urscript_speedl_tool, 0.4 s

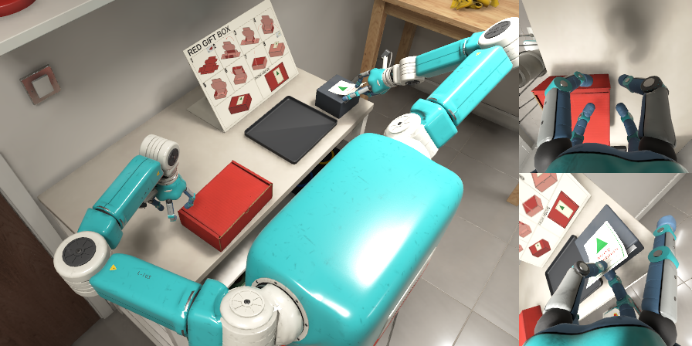R 315 905 1130, -54 68 50, 49 74 -47, 0, tips 0 -5 122, 85 0 118, 0 3 121, -78 0 121. L -243 905 651, -3 100 2, -99 -3 -10, 52, tips 0 33 123, 32 0 123, 0 -33 123, -33 0 123. Base. Camera 1901, -1 76 64, 100 2 0

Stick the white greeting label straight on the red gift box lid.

speedl(in_tool([-0.001, -0.094, -0.056, 0.00, 0.00, 0.00]), a=5) # right
rq_move(255) # right
set_thumb([0.000, 0.000, 0.000]) # right
set_index([0.000, 0.000, 0.000]) # right
set_middle([0.000, 0.000, 0.000]) # right
set_ring([0.003, 0.000, 0.001]) # right
speedl(in_tool([0.000, 0.000, 0.000, 0.00, 0.00, 0.00]), a=5) # left
rq_move(149) # left
set_thumb([0.000, 0.000, 0.000]) # left
set_index([0.000, 0.000, 0.000]) # left
set_middle([0.000, 0.000, 0.000]) # left
set_ring([0.000, 0.000, 0.000]) # left
set_base([0.000, 0.000, 0.000])
